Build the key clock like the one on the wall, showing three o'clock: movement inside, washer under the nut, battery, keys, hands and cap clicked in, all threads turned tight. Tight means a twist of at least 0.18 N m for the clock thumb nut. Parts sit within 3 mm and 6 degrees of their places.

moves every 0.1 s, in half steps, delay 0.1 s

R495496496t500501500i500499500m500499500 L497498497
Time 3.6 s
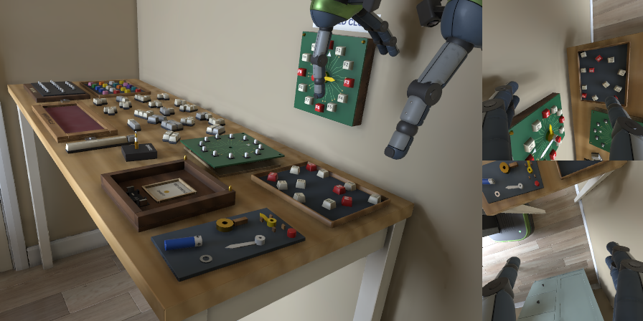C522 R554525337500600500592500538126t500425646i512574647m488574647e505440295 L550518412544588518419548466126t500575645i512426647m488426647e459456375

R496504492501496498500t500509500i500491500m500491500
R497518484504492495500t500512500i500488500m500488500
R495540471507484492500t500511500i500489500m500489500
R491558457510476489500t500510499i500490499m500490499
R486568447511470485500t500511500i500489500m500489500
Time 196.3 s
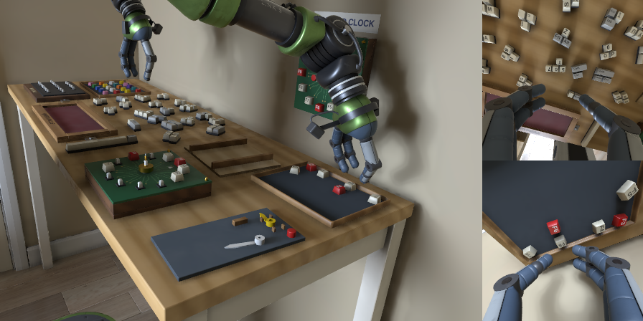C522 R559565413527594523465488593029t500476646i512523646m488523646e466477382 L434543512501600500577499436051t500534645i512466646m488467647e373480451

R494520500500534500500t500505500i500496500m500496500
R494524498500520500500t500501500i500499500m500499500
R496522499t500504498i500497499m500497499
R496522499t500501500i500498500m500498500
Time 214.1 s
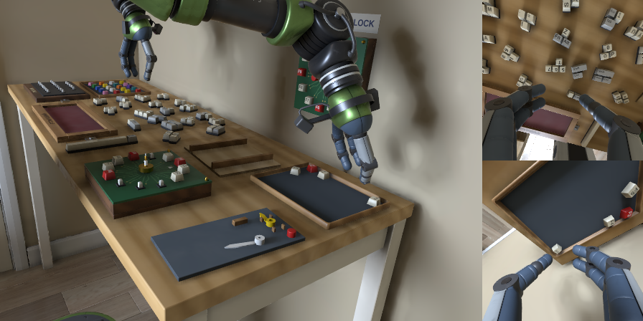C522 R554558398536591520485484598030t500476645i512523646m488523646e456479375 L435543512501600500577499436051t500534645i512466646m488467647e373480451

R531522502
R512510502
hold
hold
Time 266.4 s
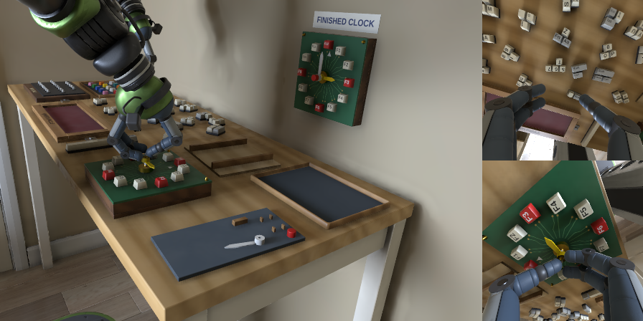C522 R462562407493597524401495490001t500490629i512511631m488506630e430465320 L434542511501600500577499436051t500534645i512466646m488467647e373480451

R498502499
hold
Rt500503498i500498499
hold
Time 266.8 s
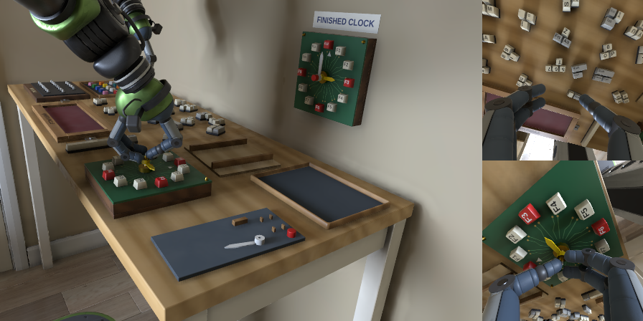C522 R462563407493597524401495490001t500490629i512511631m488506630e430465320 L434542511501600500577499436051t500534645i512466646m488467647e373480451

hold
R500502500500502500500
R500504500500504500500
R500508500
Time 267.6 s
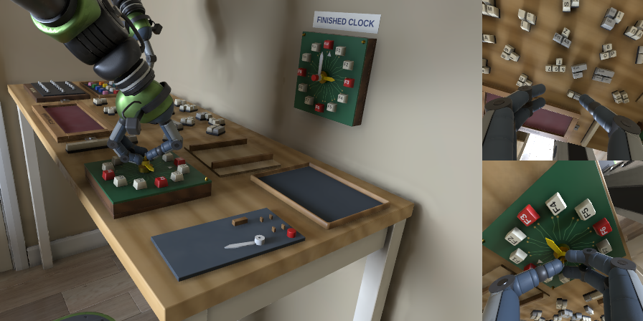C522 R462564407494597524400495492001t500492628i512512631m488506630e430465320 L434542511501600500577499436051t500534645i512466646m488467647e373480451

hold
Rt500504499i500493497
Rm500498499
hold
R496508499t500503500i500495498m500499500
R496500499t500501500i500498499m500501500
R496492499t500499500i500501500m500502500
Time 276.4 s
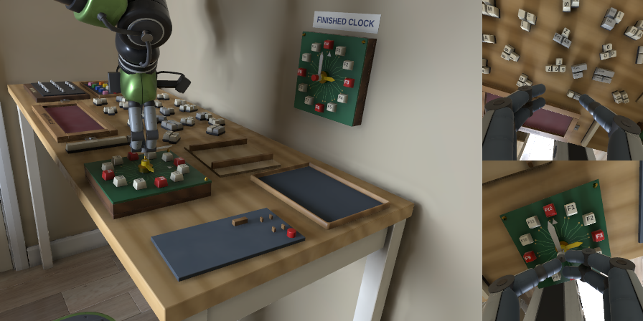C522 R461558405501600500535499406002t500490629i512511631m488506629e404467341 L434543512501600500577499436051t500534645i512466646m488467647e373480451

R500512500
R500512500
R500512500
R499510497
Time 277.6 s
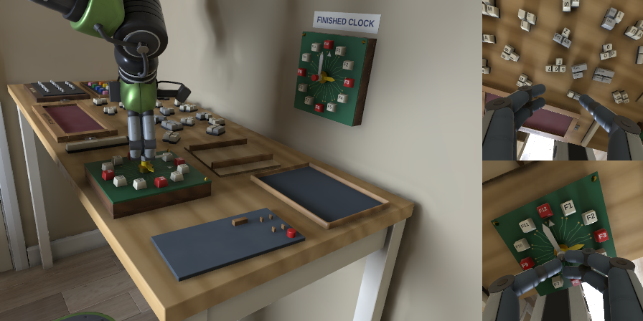C522 R461562405501600500529499404001t500490629i512511631m488506629e405467340 L434542512501600500577499436051t500534645i512466646m488467647e373480451

hold
Ri500495498m500499500
Rt500504498i500495497
Ri500494497m500499499
R498502499500502500500t500505498m500499499
R498500499500504500500
R498498499500508500500
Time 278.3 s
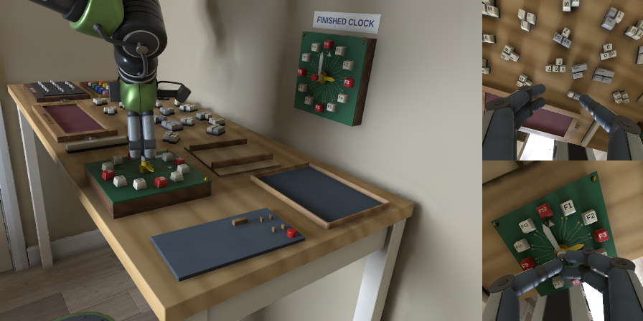C522 R461562405501600500529499404000t500491629i512512631m488505629e405467340 L434543512501600500577499436051t500534645i512466646m488467647e373480451

R500498500500516500500
R499498502500522500500t500504498
R499500502500520500500t500502499i500495498m500501501
R500502500t500501499i500496498m500502501
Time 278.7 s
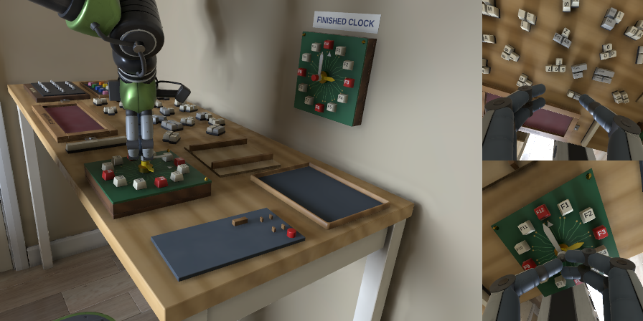C522 R460562405501600499521499402000t500491629i512512631m488505629e405467338 L434543512501600500577499436051t500534645i512466646m488467647e373480451

hold
hold
Rt500502499
hold
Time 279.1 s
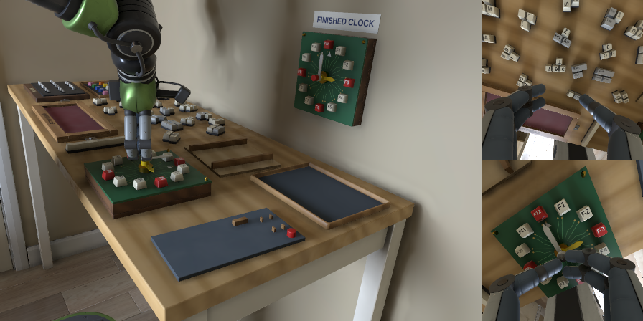C522 R460562405501600499516499401001t500491629i512511631m488506629e406466337 L434542511501600500577499436051t500534645i512466646m488467647e373480451

hold
R498502499t500503499i500495498m500499500
R498504499500502500500t500503498i500495497
hold
R498506499
Rt500504498i500494497m500499499
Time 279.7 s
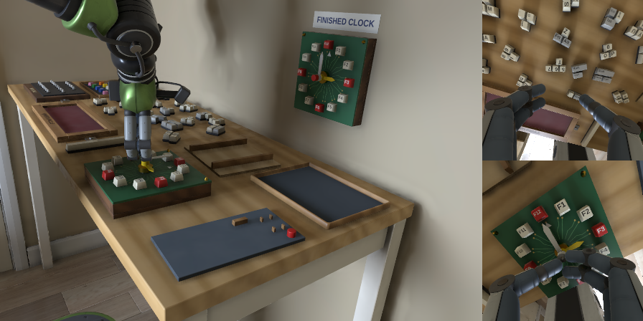C522 R460562405501600500515499401001t500491629i512512631m488506629e406466337 L434542511501600500577499436051t500534645i512466646m488467647e373480451

hold
Ri500493497m500499499
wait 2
R499506497
R499508497
R499510497
R498512499
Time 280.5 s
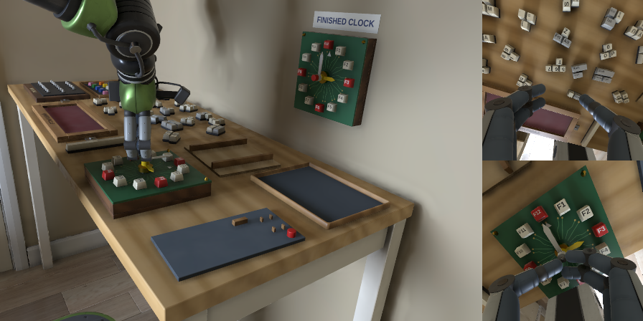C522 R460562406501600500515499401000t500491628i512512630m488505628e406466337 L434542512501600500577499436051t500534645i512466646m488467647e373480451

hold
hold
R499510497
hold
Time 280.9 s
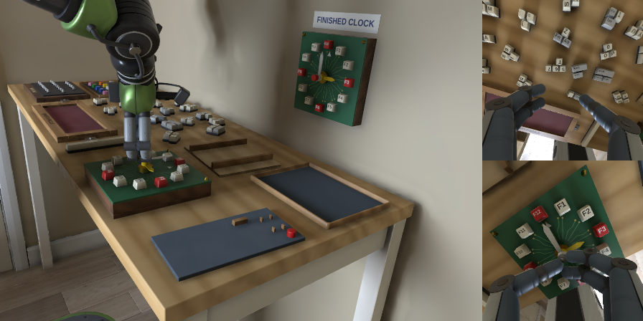C522 R460562406501600500515500401000t500492628i512513630m488505628e406466337 L434542511501600500577499436051t500534645i512466646m488467647e373480451

hold
R499502497t500503499i500495498
R499492497t500501500i500498500
R499484497t500499500i500501500m500501500
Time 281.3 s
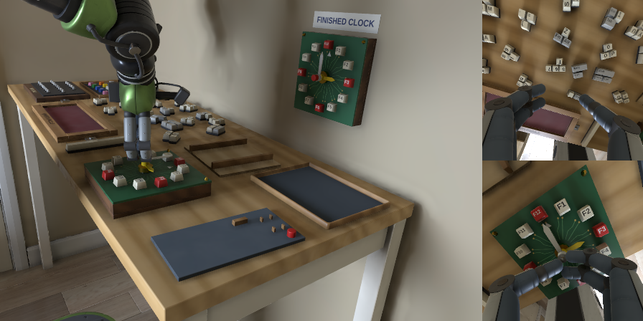C522 R460562406501600500515499401000t500491628i512512630m488505628e406466337 L434543512501600500577499436051t500534645i512466646m488467647e373480451

R503476499497502503500t500498500i500502500m500502500
R517476493484502511500t500496499i500504499m500504500
R539480483470504522500t500492500i500506500m500510501
R572490467467508531500t500493501i500503500
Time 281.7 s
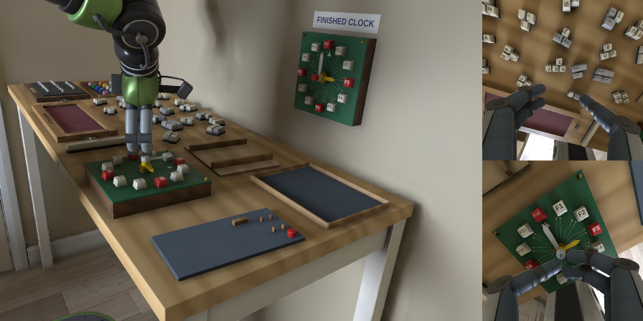C522 R461559405498600495514495401005t500489628i512515630m488508628e406466337 L434542511501600500577499436051t500534645i512466646m488467647e373480451

R596502452472514535500m500507502
R617508438487522532500m500504501
R627508428501528523500t500499501m500502501
R633506422509534511500
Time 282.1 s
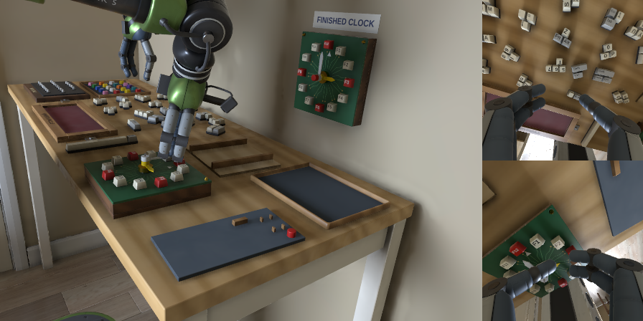C522 R477559396478596483508484402017t500483629i512517630m488516630e413475357 L434543512501600500577499436051t500534645i512466646m488467647e373480451

R633504417512536502500
R632506419511538493500
R629510421509542484500
R624524425507552473500
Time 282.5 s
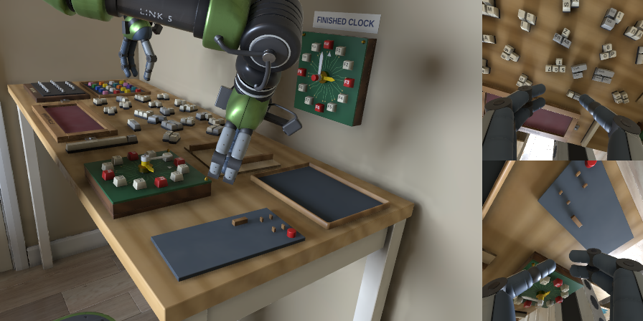C522 R500560383473596495486491401017t500482630i512517630m488516630e428479370 L434543512501600500577499436051t500534645i512466646m488467647e373480451

R616536429504564461500
R598544440502568456500
R575544451501564460500
R547532467499544472500
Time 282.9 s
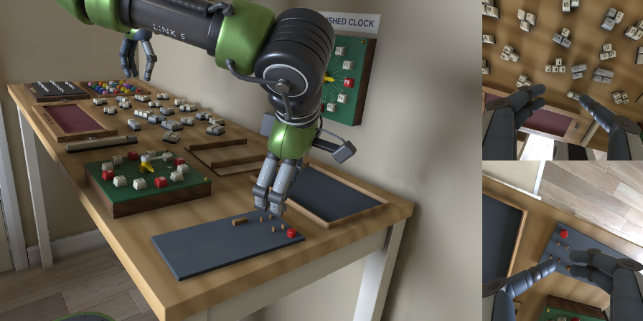C522 R519566372493600505451501413017t500482630i512517630m488516630e436480372 L435543512501600500577499436051t500534645i512466646m488467647e373480451

R523516482499524485500
hold
R500500500
hold
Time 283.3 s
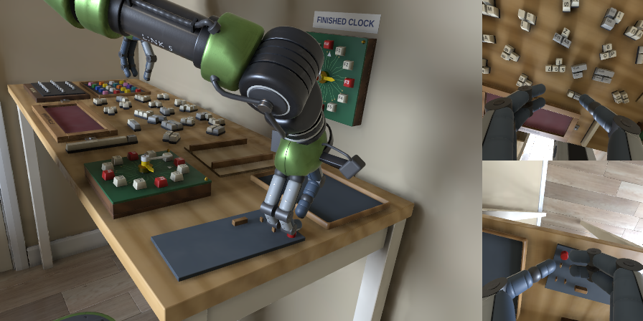C522 R524569369503600504439505421017t500482630i512517630m488516630e435480372 L434543512501600500577499436051t500534645i512466646m488467647e373480451

hold
hold
R497514501
R495526503
R495532503
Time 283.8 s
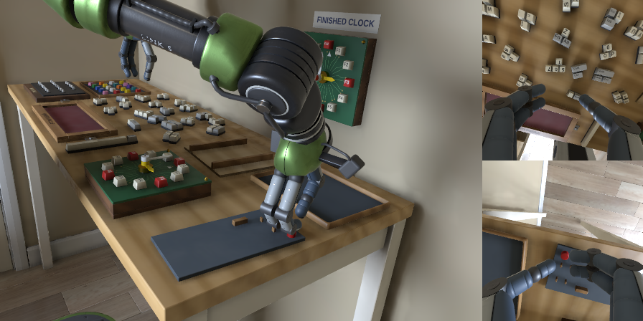C522 R524570369503600504439505421017t500482630i512517630m488516630e435480372 L434543512501600500577499436051t500534645i512466646m488467647e373480451

R497528501
R500520500501500498500
R500514500
R498508499
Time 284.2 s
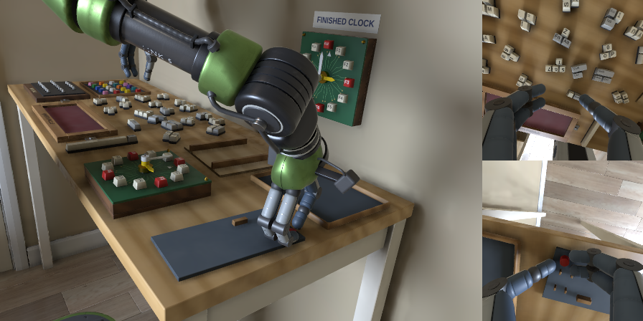C522 R524575369503600504439505421017t500482630i512517630m488516630e437480372 L435543512501600500577499436051t500534645i512466646m488467647e373480451

Rt500499500
Ri500500501
Rm500501501
Rt500499501
Rt500503501i500497501m500497501
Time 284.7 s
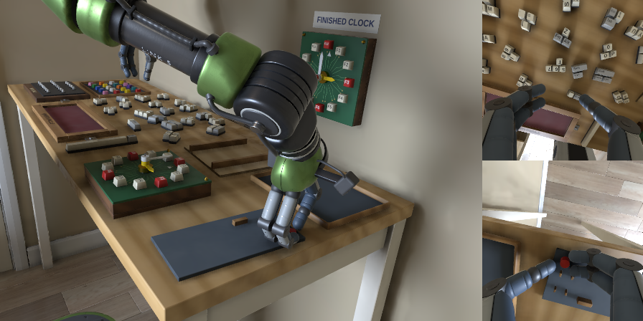C522 R524575369504600504439506421017t500482629i512517630m488516630e437480372 L434543512501600500577499436051t500534645i512466646m488467647e373480451

Rt500504501i500496501m500496501
hold
Rt500505500i500495500m500495500
Rt500505500i500495500m500495500
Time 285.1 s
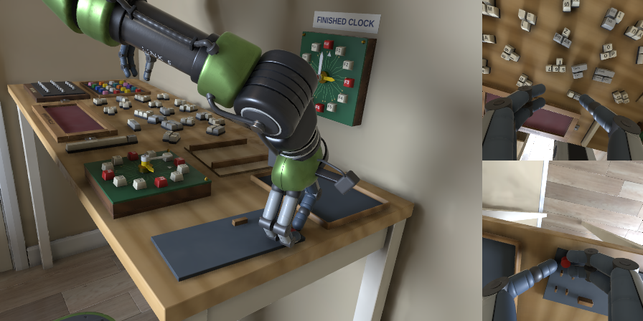C522 R524575370504600505439506421012t500484630i512514631m488513630e437480372 L434543512501600500577499436051t500534645i512466646m488467647e373480451

Rt500505500i500495500m500495500
Rt500505500i500495500m500495500
Rt500505500i500495500m500495500
Rt500501500i500499500m500499500
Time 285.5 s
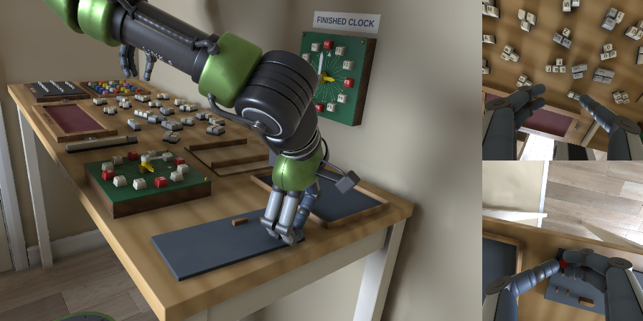C522 R524575370504600505439506421004t500487629i512508631m488508631e437480372 L434543512501600500577499436051t500534645i512466646m488467647e373480451

Rt500502499i500499499m500500499
Ri500500499
R494502498t500503499i500499499m500499499
R494494498
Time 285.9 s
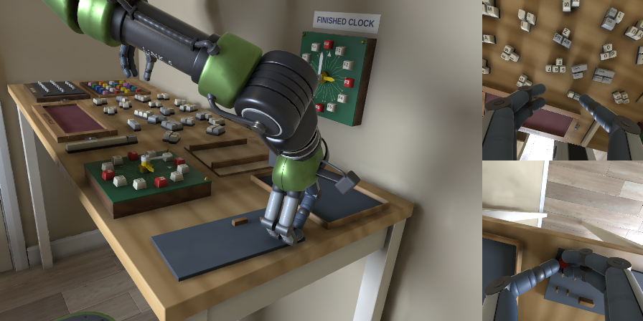C522 R524575370504600505439506421004t500487629i512508630m488508630e437480372 L434543512501600500577499436051t500534645i512466646m488467647e373480451

R494488498
R494478498500498500500
R484466505500490500500
R470454515499480502500
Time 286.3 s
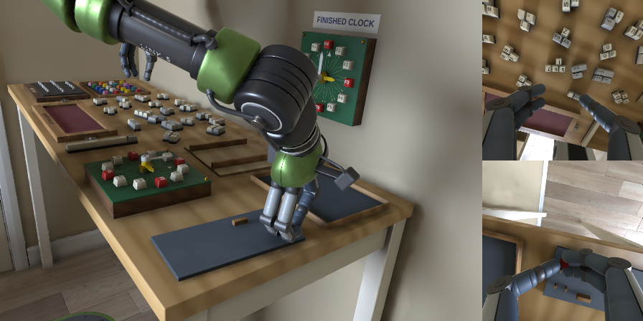C522 R524573369504600505440506420003t500488629i512508630m488508630e436480372 L435542511501600500577499436051t500534645i512466646m488467647e373480451

R446446531501462511500
R427442543500446519500
R409452552503434524500
R399464557502426526500
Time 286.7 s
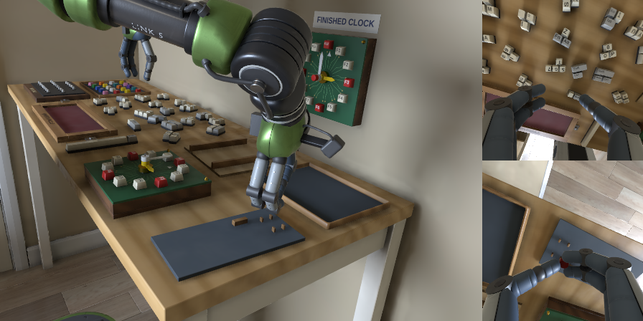C522 R514564375496600504459503409003t500488629i512508630m488508630e430480373 L434543512501600500577499436051t500534645i512466646m488467647e373480451

R391480563503422524500
R386488565504418520500
R383494567504416514500
R381496566505416510500
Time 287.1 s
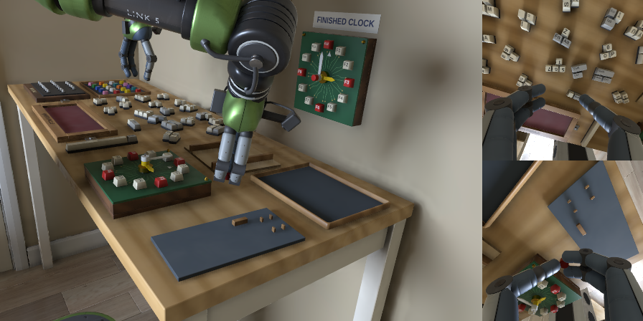C522 R496560386482598500504501400003t500488629i512508630m488508630e425479371 L435543512501600500577499436051t500534645i512466646m488467647e373480451

R381494568504416506500
R381494566506418502500
R384492563510420495500
R393490557519424487500
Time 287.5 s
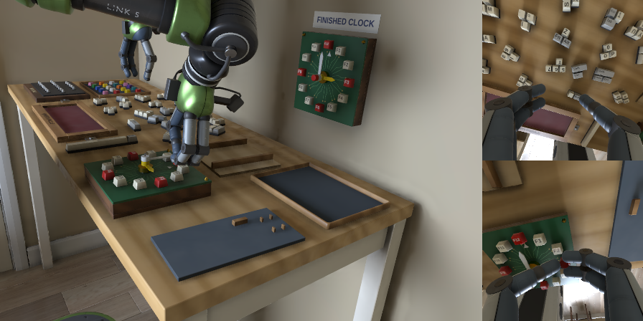C522 R476559398482598493551503414003t500488629i512508630m488508630e418477364 L434543512501600500577499436051t500534645i512466646m488467647e373480451

R412494545527440483500
R437498532529456482500
R465502518523476489500
hold
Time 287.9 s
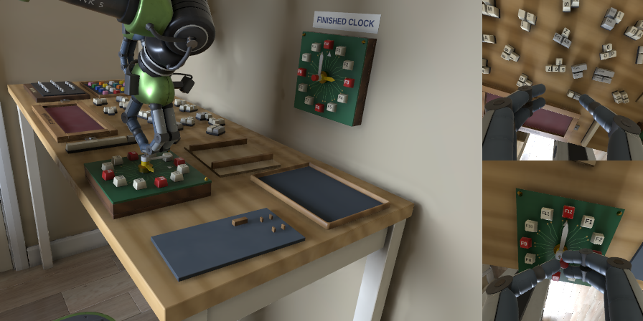C522 R462558405493600501578506437003t500488629i512508630m488508630e412473352 L434542512501600500577499436051t500534645i512466646m488467647e373480451

R495500503
hold
hold
R501504498
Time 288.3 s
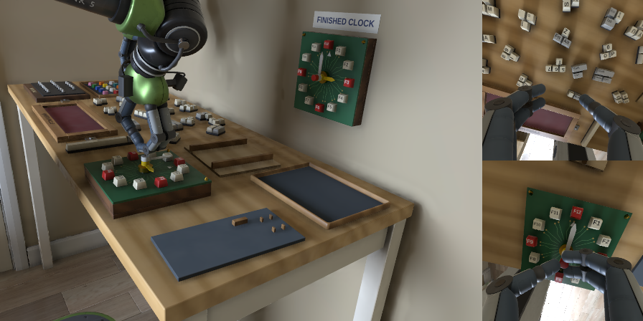C522 R461558406494600505579508440003t500488629i512508630m488508630e411472350 L434543512501600500577499436051t500534645i512466646m488467647e373480451

R501508498
R501510498
R500510500
R498510499
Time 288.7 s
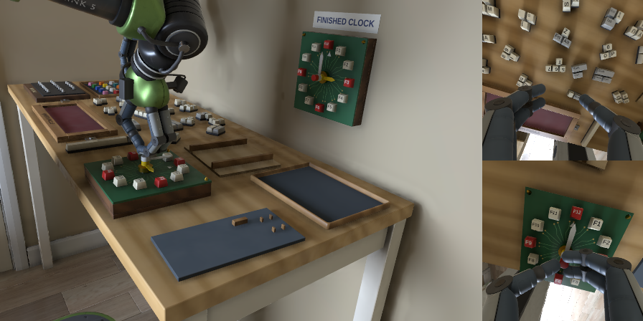C522 R461559406494600505579508440003t500488629i512508630m488508630e411473351 L434542512501600500577499436051t500534645i512466646m488467647e373480451

R498508499
hold
hold
hold
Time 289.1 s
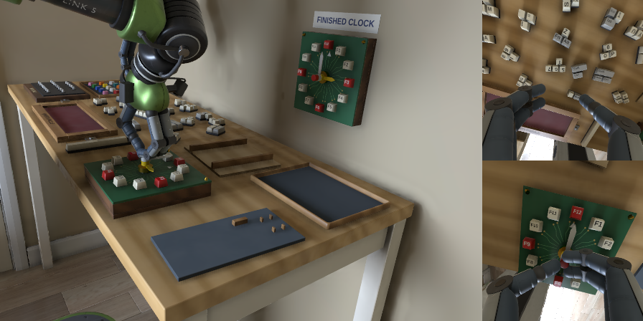C522 R461561406494600505579508440002t500489629i512508630m488508630e411473351 L434543512501600500577499436051t500534645i512466646m488467647e373480451

Rt500501500i500499500m500499500
Rt500500501i500499500m500499500
Rt500498500i500502500m500502500
Rt500497500i500503500m500503500
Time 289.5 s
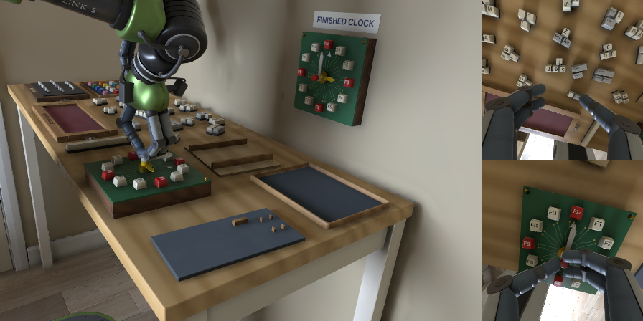C522 R461561406494600505579508440003t500488630i512508630m488508631e411473351 L434543512501600500577499436051t500534645i512466646m488467647e373480451

Rt500496500i500505500m500504500
Rt500495500i500507500m500507500
Rt500497500i500507500
Ri500504500m500504500
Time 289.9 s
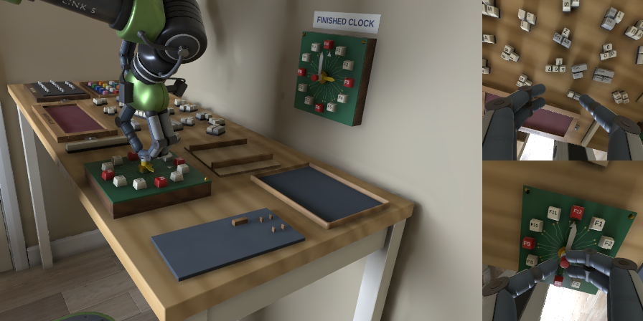C522 R461561406494600505579508440013t500484629i512514630m488513630e411473351 L434543512501600500577499436051t500534645i512466646m488467647e373480451

Ri500501500
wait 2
R501496498
R501492498
R500488500
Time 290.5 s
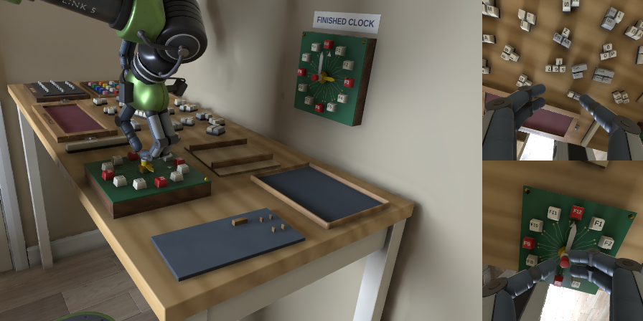C522 R461560406494600505579508440016t500483629i512516630m488516631e411473351 L434543512501600500577499436051t500534645i512466646m488467647e373480451

R500486500
R498484499
R501486496499500497500
R509490490496500494500
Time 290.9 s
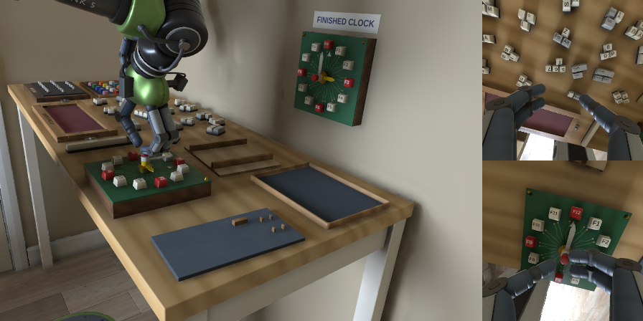C522 R461558406494600505579508439016t500483629i512516630m488516631e411473350 L434543512501600500577499436051t500534645i512466646m488467647e373480451

R516496489492500491500
R517498487493500489500
R514498490494500492500
hold
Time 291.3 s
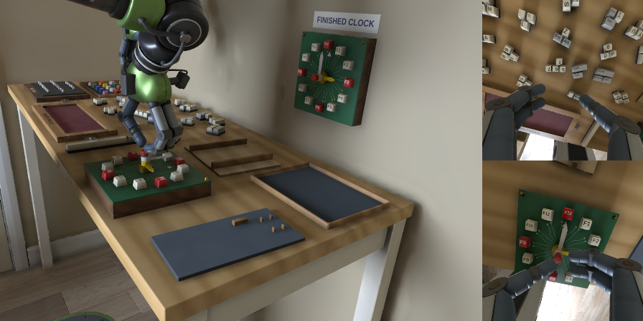C522 R464557404499600501579502439016t500483629i512516630m488516631e410472350 L434543512501600500577499436051t500534645i512466646m488467647e373480451

hold
R501500498
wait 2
R500504500
R500510500
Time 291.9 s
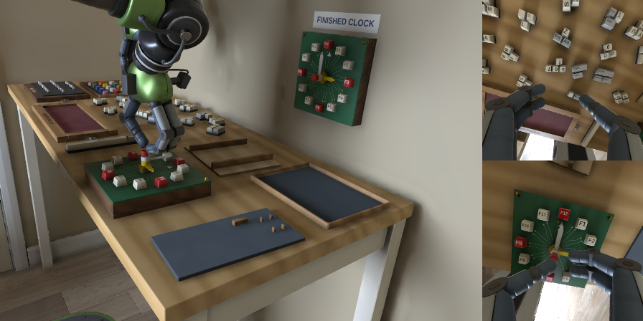C522 R465557404500600500579500439016t500483629i512516630m488516631e410472350 L434543512501600500577499436051t500534645i512466646m488467647e373480451

R498516499
R499520497
R499522497
R501526498
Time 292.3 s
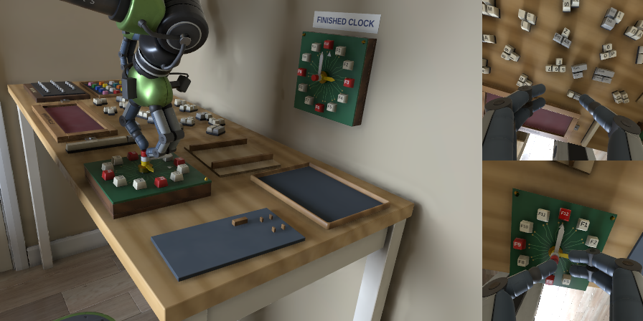C522 R465559404500600500579500439015t500484627i512516630m488516631e410472350 L434542512501600500577499436051t500534645i512466646m488467647e373480451

R501530496t500497503
R502532494t500496505
Rt500495507
R504524493t500494509
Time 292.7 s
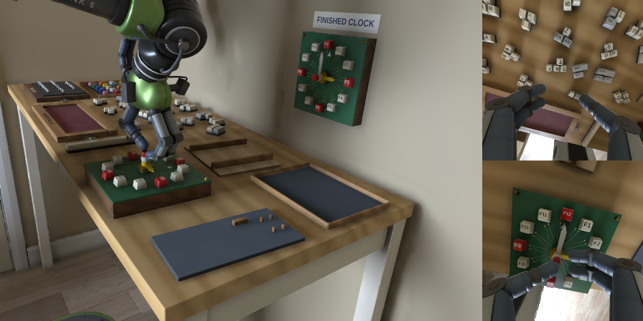C522 R464560404500600501580501439012t500487623i512516630m488516631e411473351 L434543512501600500577499436051t500534645i512466646m488467647e373480451

R504502493t500492511
R504482493t500491512
R504480493t500491511
Rt500492507
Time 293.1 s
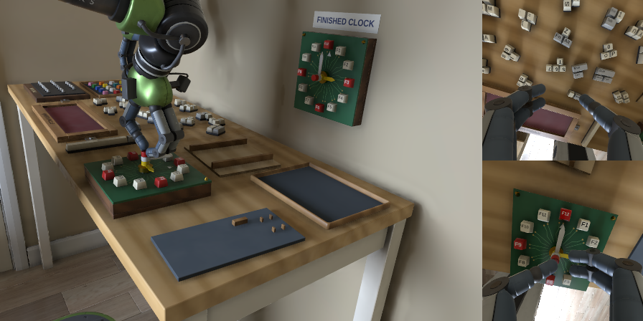C522 R465558404500600501579500439016t500484631i512516630m488516631e410473350 L434543512501600500577499436051t500534645i512466646m488467647e373480451

hold
hold
R496500501t500498500
R496498501t500497498i500502500m500502500
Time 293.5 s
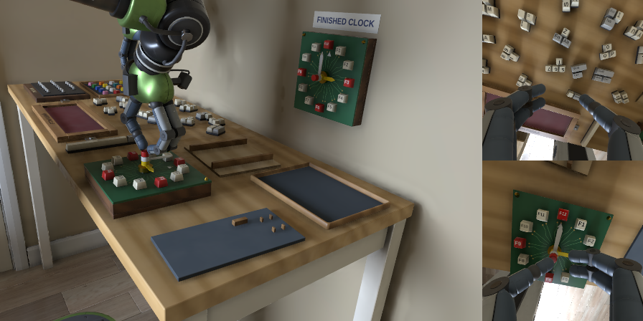C522 R465557403500600500579500439021t500478635i512516630m488516631e410472350 L434542511501600500577499436051t500534645i512466646m488467647e373480451

R498488499t500493495i500510500m500510500
R501474498t500486499i500519504m500518504
R501458498t500485505i500519508m500519508
R499446497m500514507
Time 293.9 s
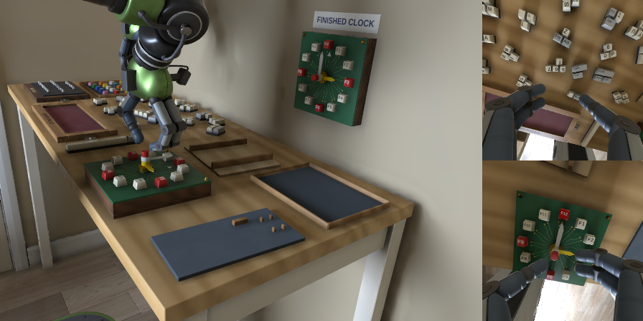C522 R465555404500600500580500439042t500469633i512528633m488528633e409472350 L434542512501600500577499436051t500534645i512466646m488467647e373480451

R498434499
R498430499
R498436499
R498448499
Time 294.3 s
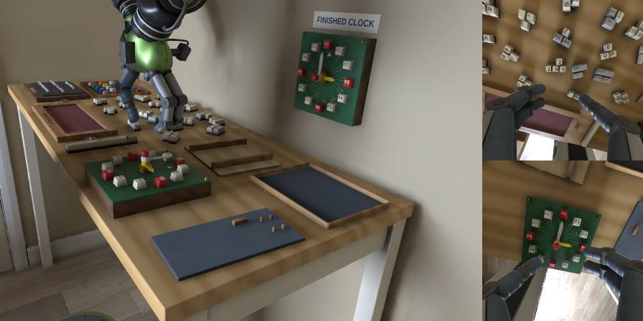C522 R465544404500600500579500439060t500461638i512537638m488538639e407471348 L434542512501600500577499436051t500534645i512466646m488467647e373480451

R498468499
R500484500
hold
hold
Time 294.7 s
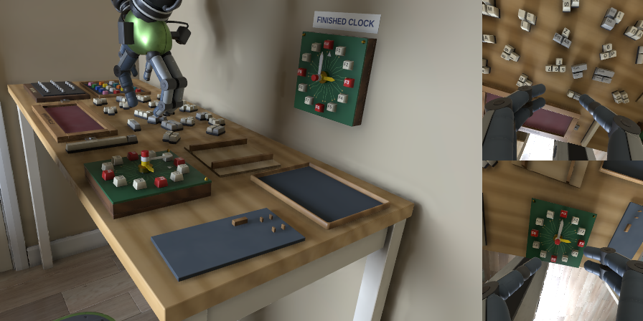C522 R464538404500600500579500439060t500461638i512537638m488538639e406470347 L434542512501600500577499436051t500534645i512466646m488467647e373480451

hold
hold
hold
hold
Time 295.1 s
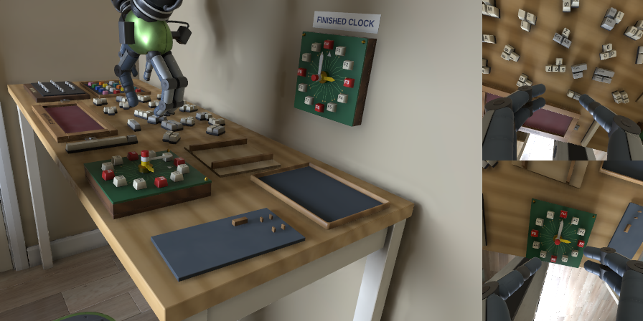C522 R465538404500600500579500439060t500461638i512537638m488538639e406470348 L434542512501600500577499436051t500534645i512466646m488467647e373480451

hold
hold
hold
hold
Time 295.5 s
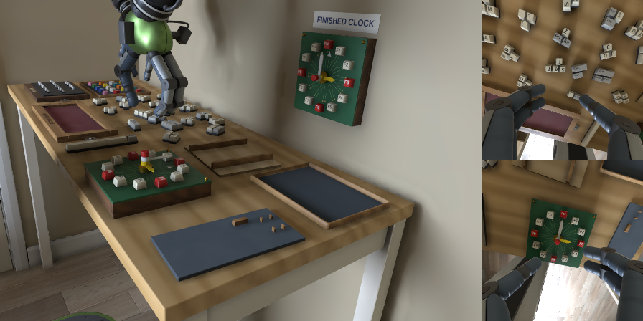C522 R465538404500600500579500439060t500461638i512537638m488538639e406470348 L434542512501600500577499436051t500534645i512466646m488467647e373480451

done
